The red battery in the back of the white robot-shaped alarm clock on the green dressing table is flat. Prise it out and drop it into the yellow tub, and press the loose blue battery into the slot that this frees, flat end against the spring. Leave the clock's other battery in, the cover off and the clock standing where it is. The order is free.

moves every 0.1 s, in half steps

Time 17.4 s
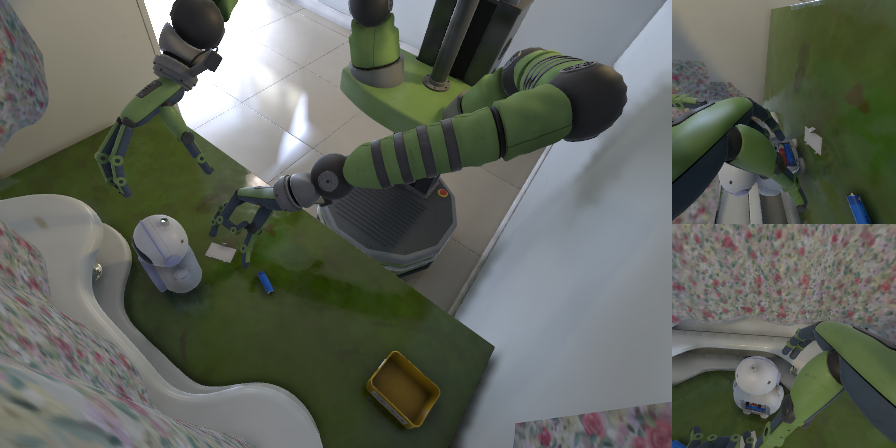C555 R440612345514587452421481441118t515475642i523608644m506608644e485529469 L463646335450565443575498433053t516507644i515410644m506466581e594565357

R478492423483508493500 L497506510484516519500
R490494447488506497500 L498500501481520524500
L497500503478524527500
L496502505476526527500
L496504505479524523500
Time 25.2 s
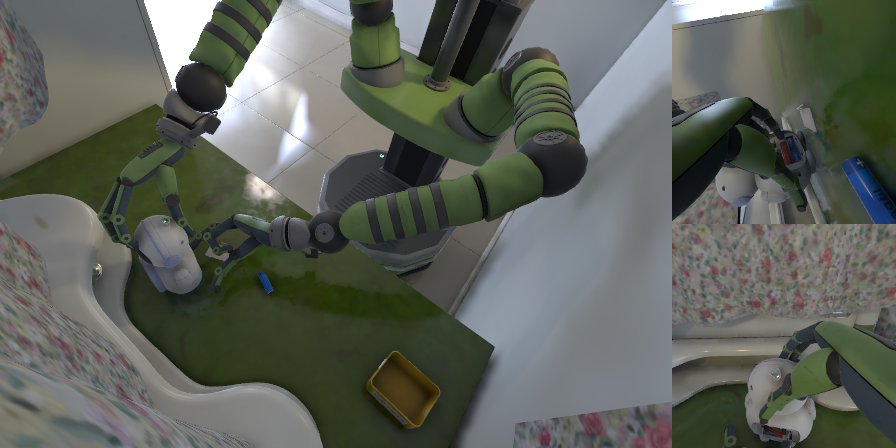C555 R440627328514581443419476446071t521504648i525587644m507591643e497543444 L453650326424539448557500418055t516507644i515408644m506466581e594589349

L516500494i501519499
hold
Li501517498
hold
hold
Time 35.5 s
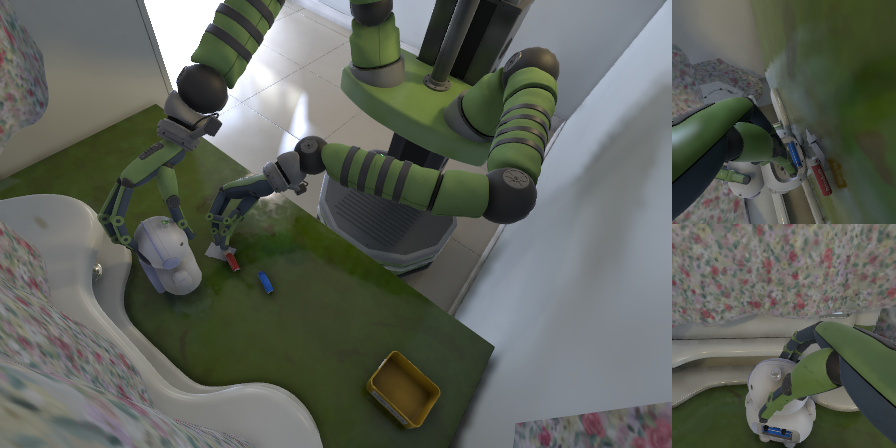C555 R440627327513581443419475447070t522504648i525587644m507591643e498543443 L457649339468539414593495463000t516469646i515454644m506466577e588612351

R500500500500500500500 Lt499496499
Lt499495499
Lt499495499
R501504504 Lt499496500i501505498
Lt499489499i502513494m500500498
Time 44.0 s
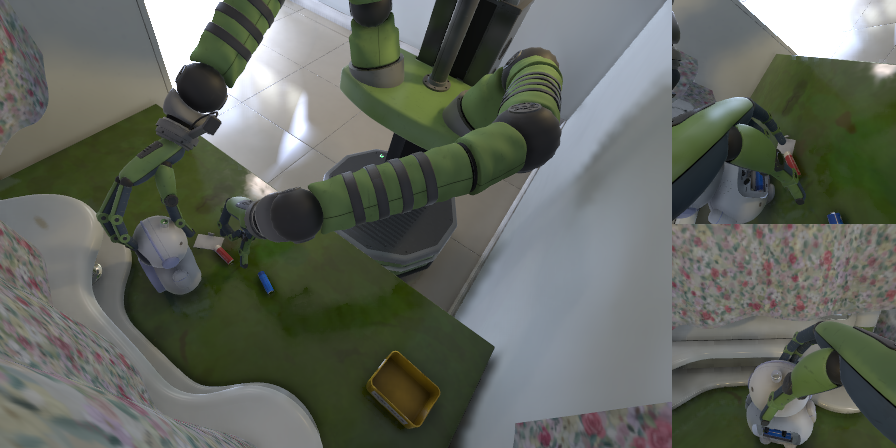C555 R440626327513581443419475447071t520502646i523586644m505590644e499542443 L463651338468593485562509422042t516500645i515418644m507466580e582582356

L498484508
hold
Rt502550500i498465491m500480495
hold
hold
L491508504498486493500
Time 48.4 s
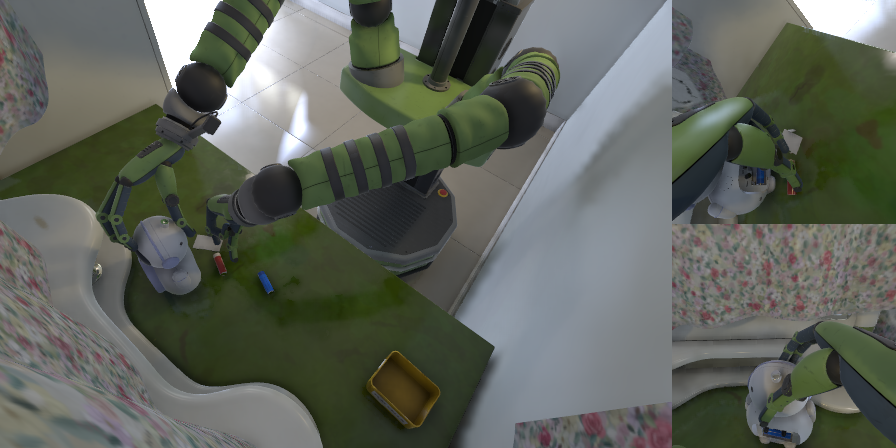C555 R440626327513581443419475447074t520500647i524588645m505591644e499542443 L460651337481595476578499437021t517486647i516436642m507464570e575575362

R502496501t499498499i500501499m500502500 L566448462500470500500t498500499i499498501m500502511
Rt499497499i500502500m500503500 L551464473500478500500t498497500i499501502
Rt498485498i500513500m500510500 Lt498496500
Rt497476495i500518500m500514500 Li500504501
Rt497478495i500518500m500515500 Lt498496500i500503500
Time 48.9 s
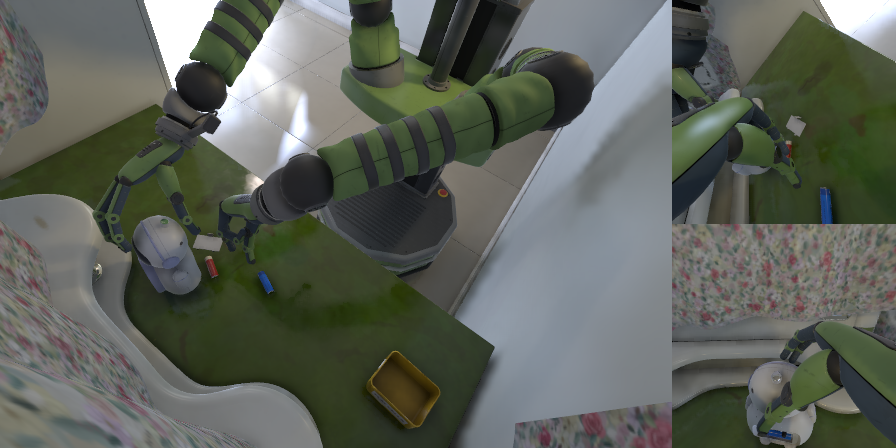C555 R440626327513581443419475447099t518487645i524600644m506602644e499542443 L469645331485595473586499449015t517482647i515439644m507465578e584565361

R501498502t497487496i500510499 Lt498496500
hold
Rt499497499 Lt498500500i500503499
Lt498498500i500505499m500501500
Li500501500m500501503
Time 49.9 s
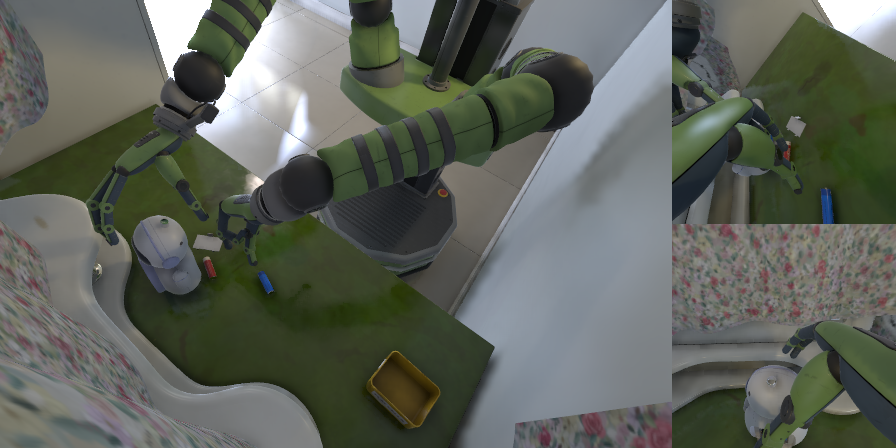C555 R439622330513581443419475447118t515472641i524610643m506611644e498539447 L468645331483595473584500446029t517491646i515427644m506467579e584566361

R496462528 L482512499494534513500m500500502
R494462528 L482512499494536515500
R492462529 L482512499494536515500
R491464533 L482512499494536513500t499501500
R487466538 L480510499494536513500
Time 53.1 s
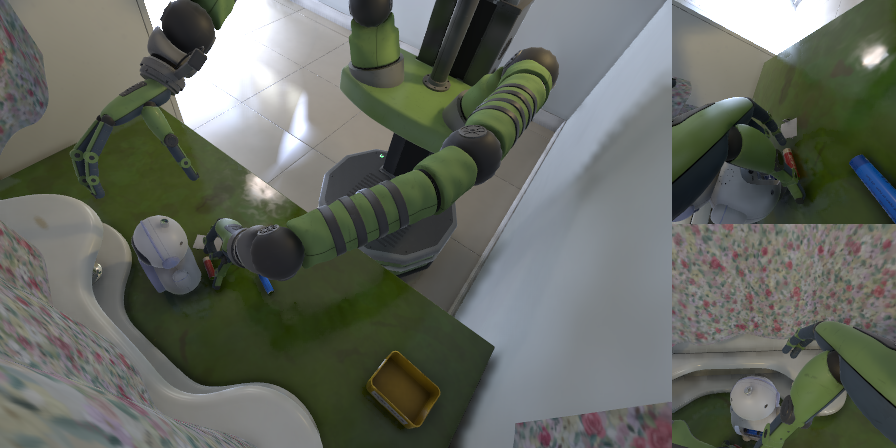C555 R435610341513581443419475447118t515472641i524610643m506611644e491530462 L454657329451586485541508409041t516499645i515420644m506467581e569599361

hold
hold
L501498502500498500500t499498500i500503500
L501498502502496501500t499492501i500508500
Lt499488501i500512500
Lt500488501i500512500
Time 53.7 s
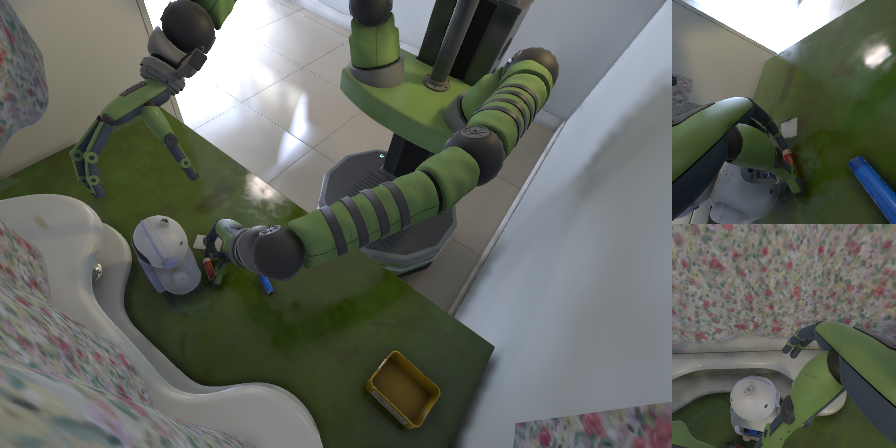C555 R435610341513581443419475447118t515472641i524610643m506611644e491530462 L454657329451586485543508410030t515492646i515429644m506466581e570599361

L501496502t499488501i500512500
Lt499496501i500504499m500501499
Lt499494501i501507497m501501496
L501498502t499495501i501505498m501500496
Lt500493501i501506499m501500496
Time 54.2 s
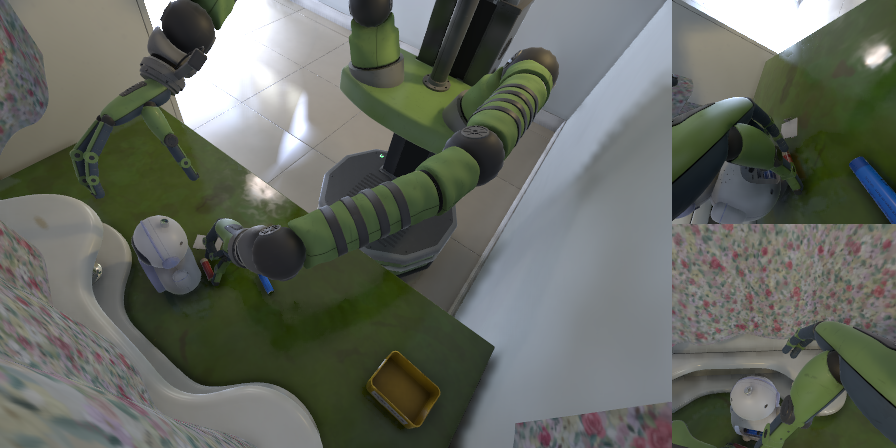C555 R435610341513581443419475447118t515472641i524610643m506611644e491530462 L454657329451586485543508410026t516489647i515432644m507465579e570599361

Lt499492501i500507499m500500496
Lt499491501i500508498m500500496
Lt499490501i500510497m500500496
Lt499489501i501511497m500500496
Lt499488501i501512497m500500496
L503496503m500500496
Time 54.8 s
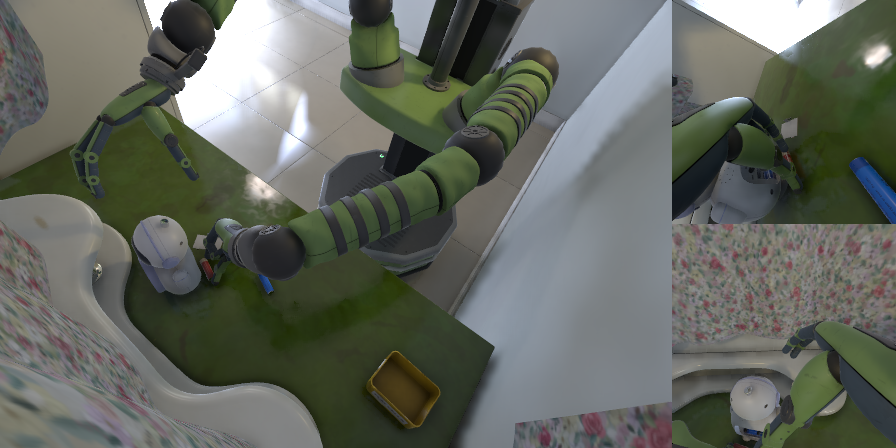C555 R435610341513581443419475447118t515472641i524610643m506611644e491530462 L454657329451586485543508410025t516488647i515432644m506464574e570599361

L505486505t500488501m501500496
L509474507t500489501i501512496m501500496
L508466508
L510466507m500500496
L507478506
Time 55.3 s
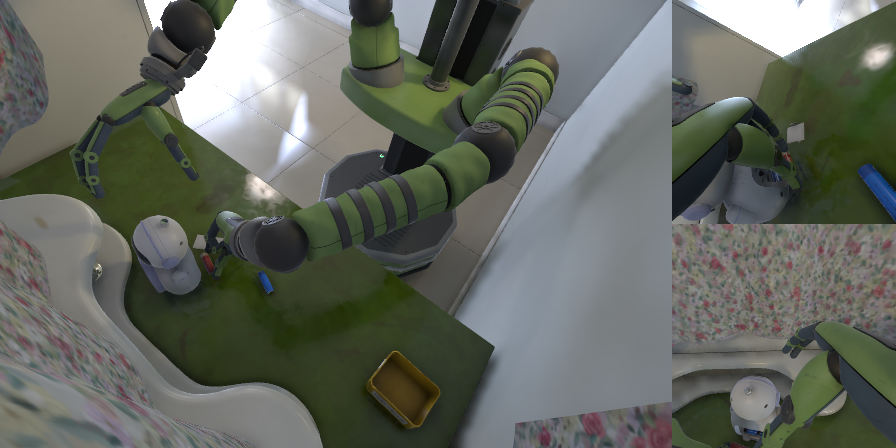C555 R435610341513581443419475447118t515472641i524610643m506611644e491530462 L455652330451586485543508410025t516488647i515432644m507464571e573594359

hold
L501496502m500500497
hold
hold
R524498496503486505500 L528482495501484498500
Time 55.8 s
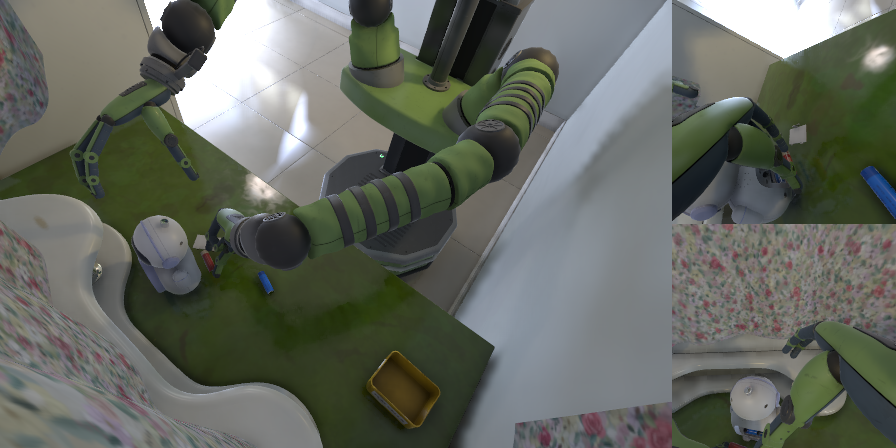C555 R435610341513581443419475447118t515472641i524610643m506611644e491530462 L455651330451586485543508410025t516488647i515432644m506464567e573594359

R542498491506474510500 L553466488503470497500
R549494489506468514500m501500500 L569458484505464497500
R546496490506470514500 L561464488507466498500
R544498491507472512500 L556468486507468498500
R546494492505470512500 L559466483505466497500
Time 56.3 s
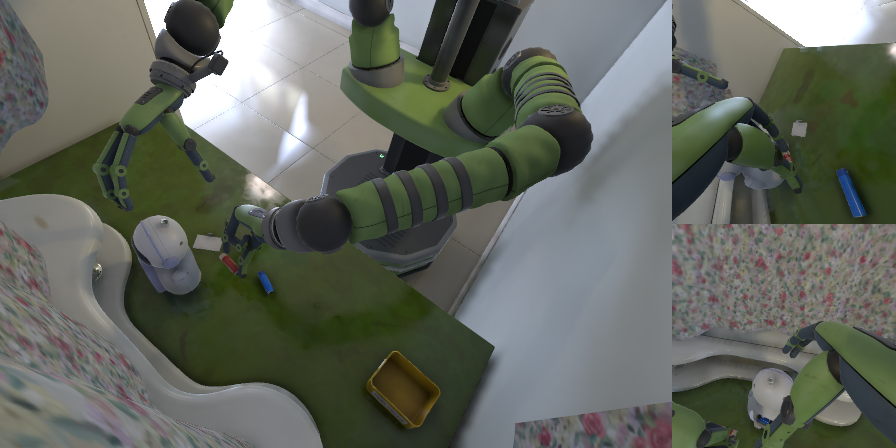C555 R445610339516586451436471429118t515472641i524610643m506611644e477534470 L468643326458588476565510424025t516488647i515432644m506464567e592578352

R549492489505468512500 L566466479505464497500
R556494486506464514500 L570470474505462497500
R558496485506462514500 L572478464507460498500
R556502484506462514500 L572486458507458498500
R552508483506462514500 L574492452507458496500
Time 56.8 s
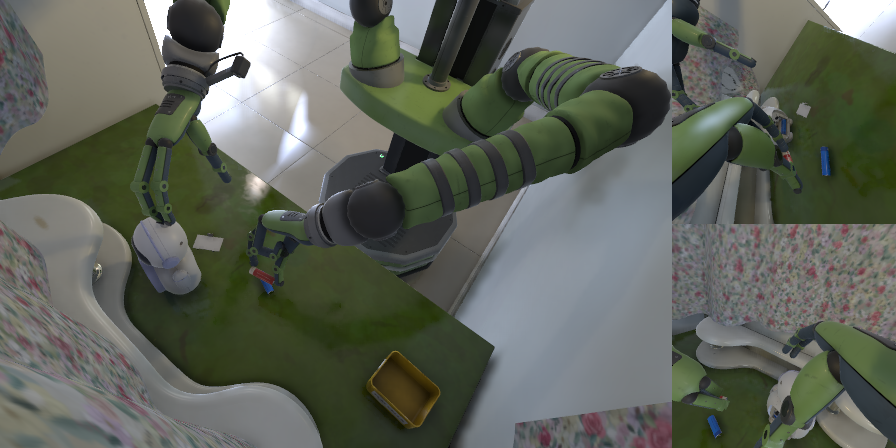C555 R456610336518590461462470413118t515472641i524610643m506611644e461548474 L485638318469590469585512449025t516488647i515432644m506464567e607562354

R550518483508462515500 L572496449505458495500
R545524481508462515500 L573496448505458495500
R540532482508462515500 L573496448505458497500
R539538480506462514500 L575496448505458497500
R536544481508462517500 L573498448505458497500
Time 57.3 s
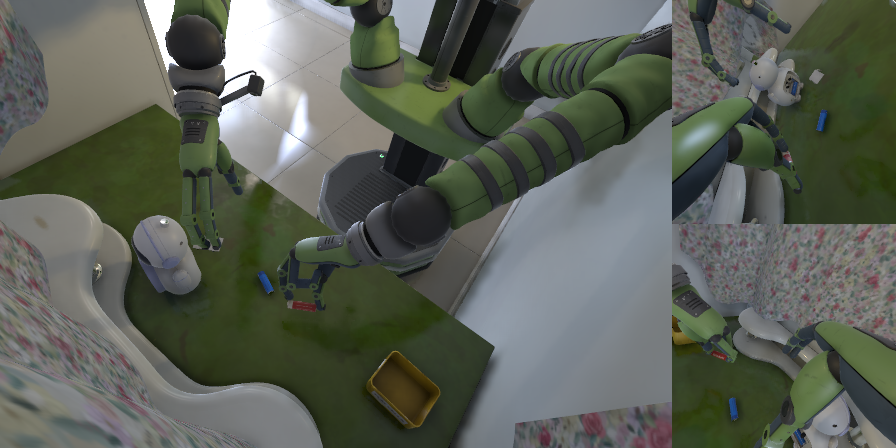C555 R466617332517595473494474404118t515472641i524610643m506611644e455564467 L503638305483592465598511482025t516488647i515432644m506464567e613550359

R535544479508462517500 L573498448507458496500
R535544479508462517500 L573498448507458496500
R535546479508462515500 L573496448505458495500
R534546481508462515500 L573496448505458497500
R534544481508464517500 L571496447505458497500
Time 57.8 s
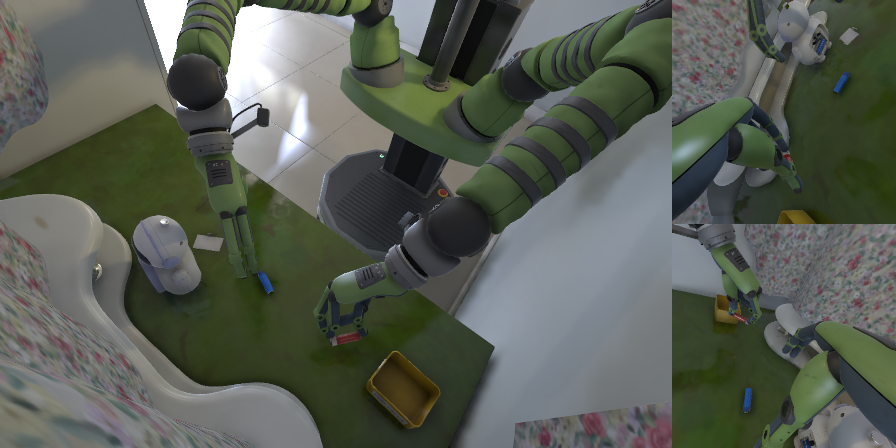C555 R474628327511598485527482405118t515472641i524610643m506611644e457578454 L520638293498594467598508517025t516488647i515432644m506464567e612541366

R534544481506464516500 L573498446505458495500
R534542482506466514500 L571496445505458495500
R522530489506476510500 L573496446505458495500
L570500449505458497500
R502498501 L555516459505458495500
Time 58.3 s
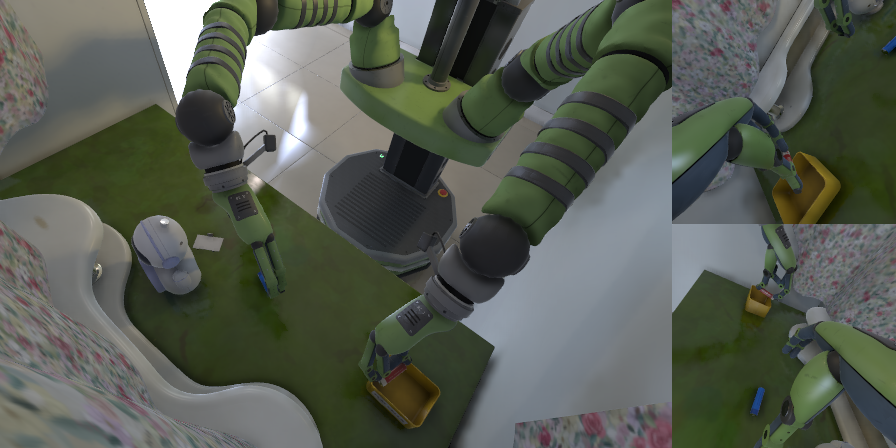C555 R480636324505600491549490413118t515472641i524610643m506611644e464585444 L538638279511596474587504549025t516488647i515432644m506464567e607538370

L535530472505460495500
L514526487503472497500
hold
hold
L501498502
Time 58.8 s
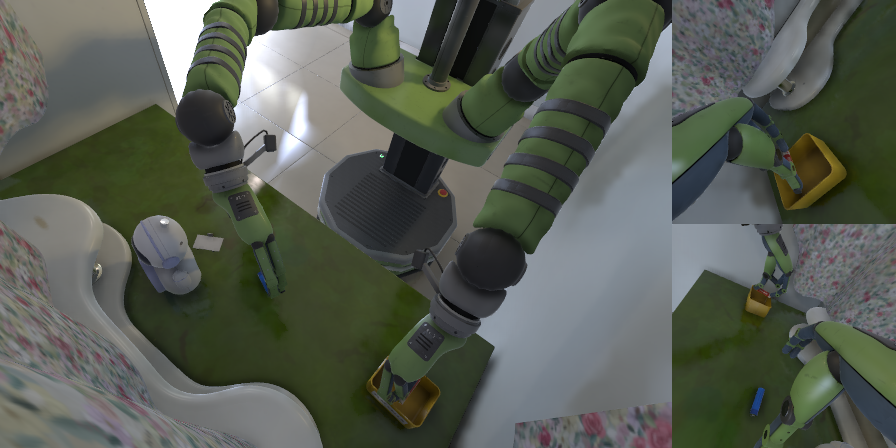C555 R480636324505600491549490413118t515472641i524610643m506611644e464585444 L543642276517596479576501565025t516488647i515432644m506464567e597539373

hold
hold
Lt498489501
L499498504
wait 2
L499498502
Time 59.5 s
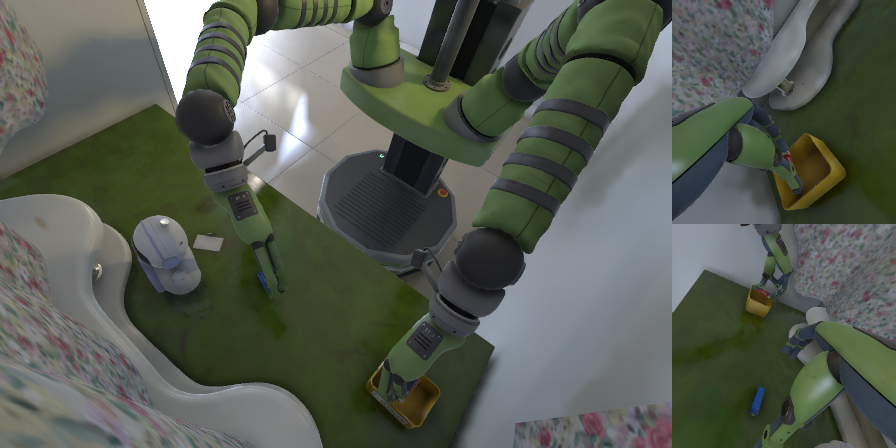C555 R480636324505600491549490413118t515472641i524610643m506611644e464585444 L543642276517596479576501565025t515488647i515432644m506464567e597539373

R499498504
hold
Lt500495501i501506499
L501494502t501500500i500499500m500500499
L499488504t500501500m500500499
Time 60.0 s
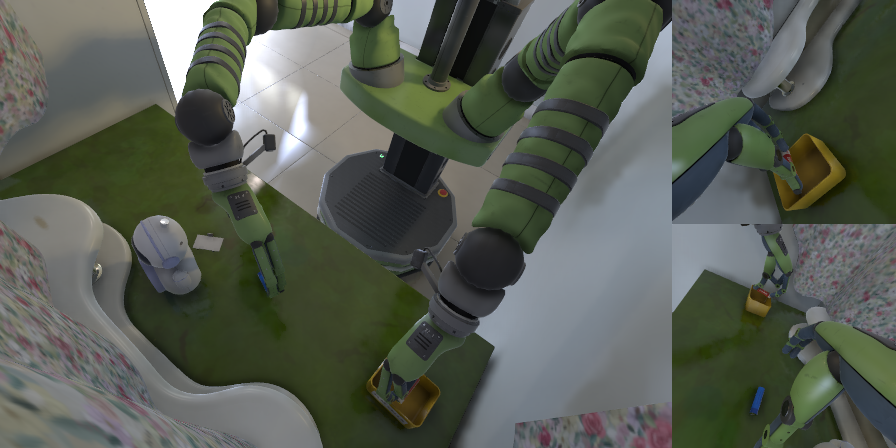C555 R479636324505600491549490413118t515472641i524610643m506611644e464585445 L543642276517596479576501565026t516489647i515431644m506464567e597539373

L495480505t500502500i500498500m501500500
L487464509t499503500i500496500m500501502
L480444511t499506499i500493500m500503505
L473426515t499504499m500501504
L470420517m500501509
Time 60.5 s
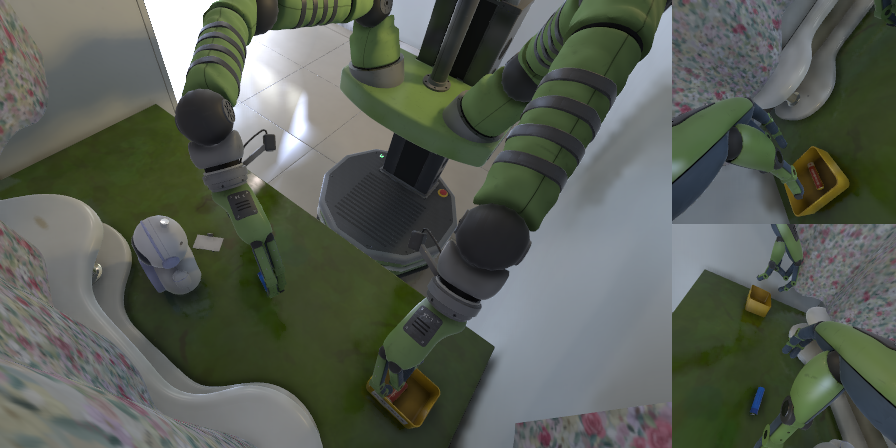C555 R479636324505600491549490413118t515472641i524610643m506611644e464585445 L539631278517596479576501565034t515494646i515424644m506465571e596535376

L475436514t500501500m500501508
L487464509
Lm500501504
Lm500500503
hold
Lm500500503
hold
Ri499500500m500498500
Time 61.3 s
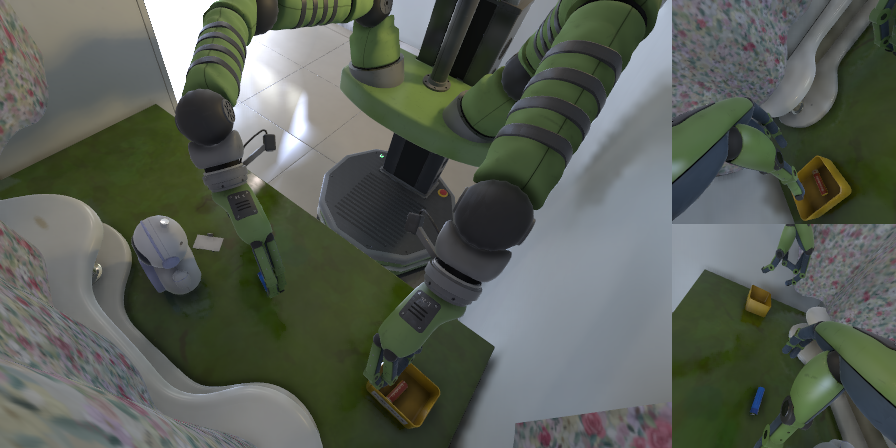C555 R479636324505600491549490413118t515472641i524610643m506611644e464585444 L536625279517596479576501565035t516495646i515424644m506466580e596533379

Ri497500500m499481499
Ri495500500m498446483
Ri493500500m499432455
Rm501448443
Rm502478463
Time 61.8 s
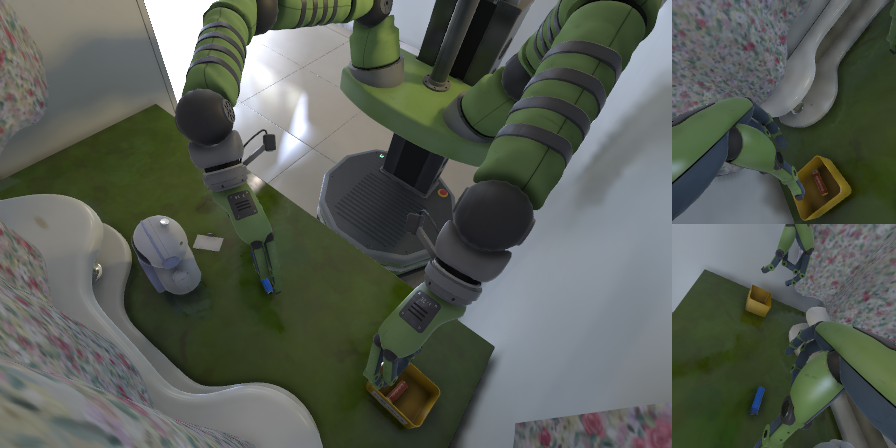C555 R479636324505600491549490413087t515472641i516611643m505539601e464585444 L536625279517596479576501565035t516495646i515424644m506466580e596533379

hold
Rm501499492
hold
Rm500500495
Re508486494
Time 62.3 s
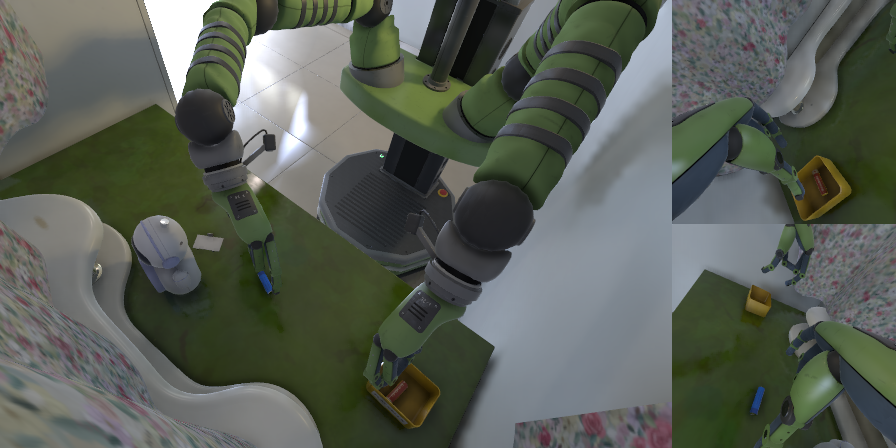C555 R479636324505600491549490413085t515472641i515611643m507533581e464585444 L536625279517596479576501565035t516495646i515424644m506466580e596533379

Re514468496
R501496502e518458495
Re520460495
Re521464493
Re523466492
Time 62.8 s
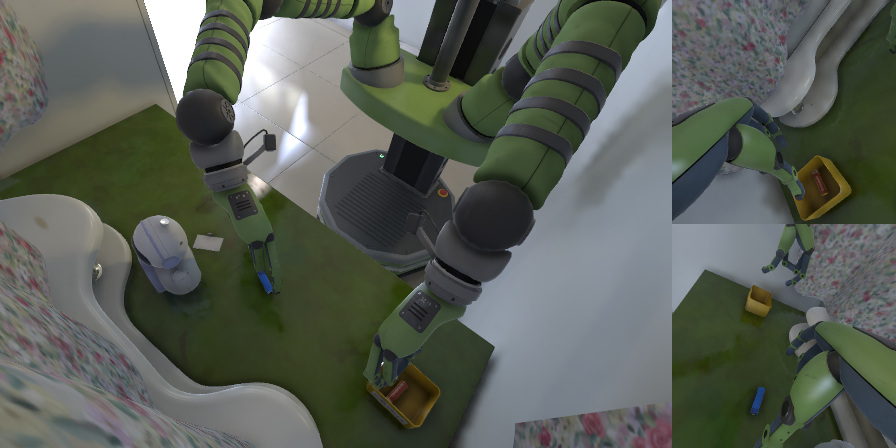C555 R480636324505600491549490413085t515472641i515611643m507533581e467576444 L536625279517596479576501565035t516495646i515424644m506466580e596533379

Re523470492
Re525472490
Re526474489
Re526476489
hold
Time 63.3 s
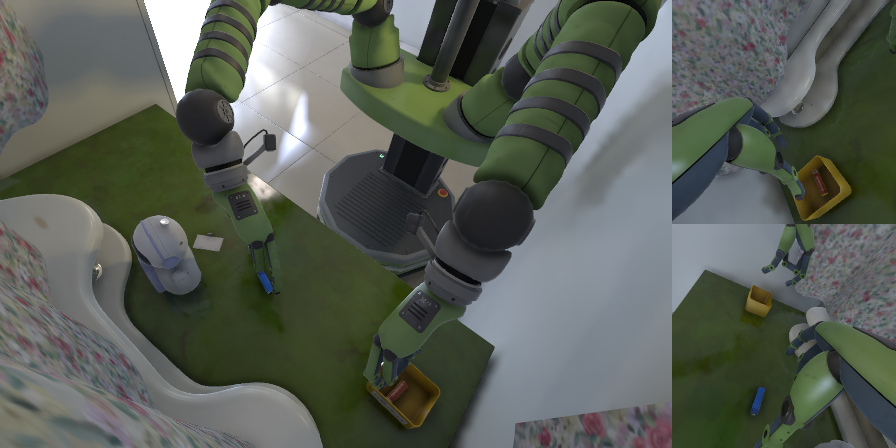C555 R480636324505600491549490413085t515472641i515611643m507533581e473568443 L536625279517596479576501565035t516495646i515424644m506466580e596533380

hold
hold
R499508502500498500500t500503501i500496500
R501518502t500508502i500490501
R501524502500496500500t500510501i500487500
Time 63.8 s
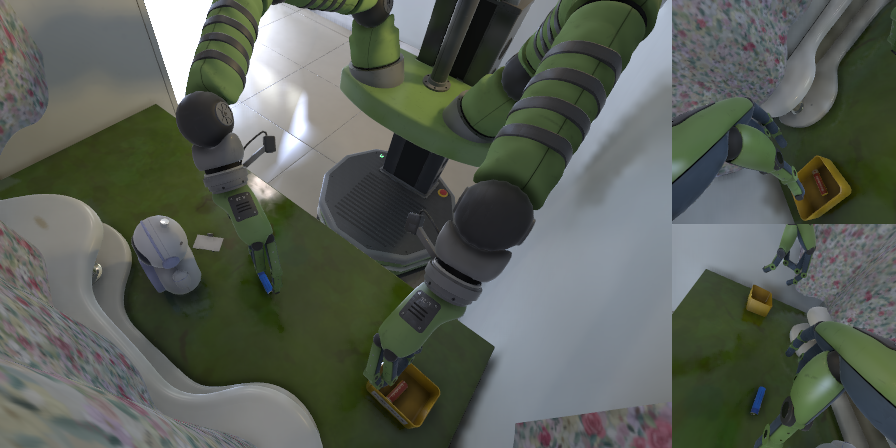C555 R480638324505600491549490414079t516476642i515606644m507533581e473568442 L536625279517596479576501565035t516495646i515424644m506466580e596533379

R501522502t500510503i500487500
R501522502500496500500t500511501i500488500
R504524501t500513501i500487500
R504524501500496500500t499511500i499488500
R504522501t499505500i499495500
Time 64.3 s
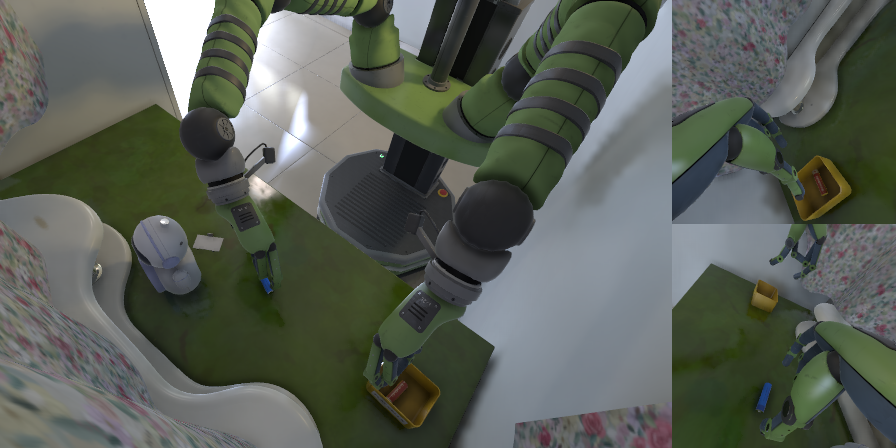C555 R480644324505600492552490415051t515493646i515585644m507533581e473572441 L536625279517596479576501565035t516495646i515424644m506466580e596533379

R501522502498496499500t500502497i500496500
R501524502498496499500t500506499
R501524502500496500500t500506501
R501522502t500508502i500488498m500500499
R501514502500498500500t500501500i500499500m500500501
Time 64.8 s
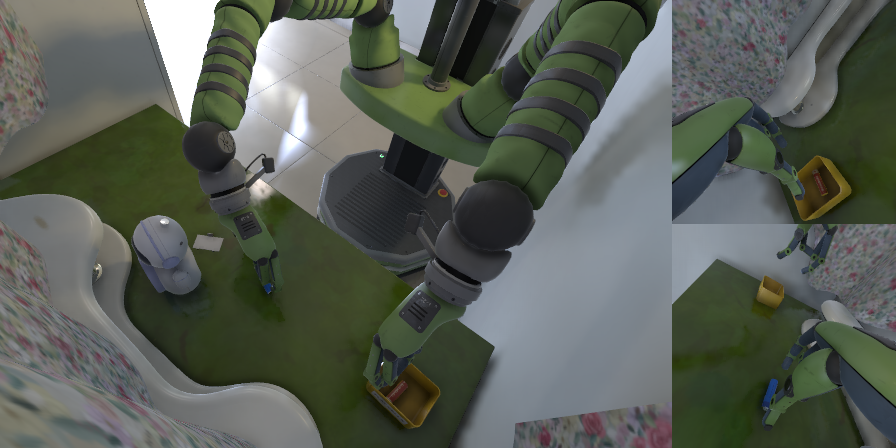C555 R480650324505600492554490416041t515500645i515578643m507534580e472576440 L536625279517596479576501565035t516495646i515424644m506466580e596533380

Rt500502500i500499500m500499500
Rt500500499i500506501
Rt500501500
hold
R501504502i500501500
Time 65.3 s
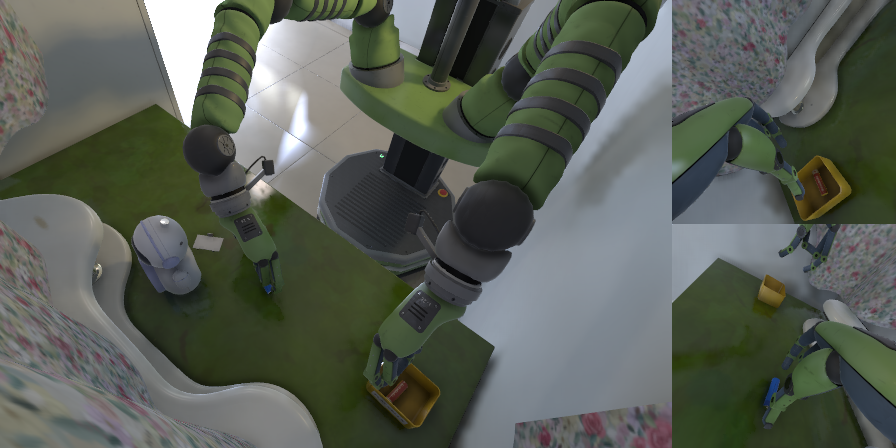C555 R480651324506599491555490417042t515500645i515580644m507534580e472577440 L536625279517596479576501565035t516495646i515424644m506466580e596533380

R502518501499500502500
R502526501
R502526501
R499516502
hold
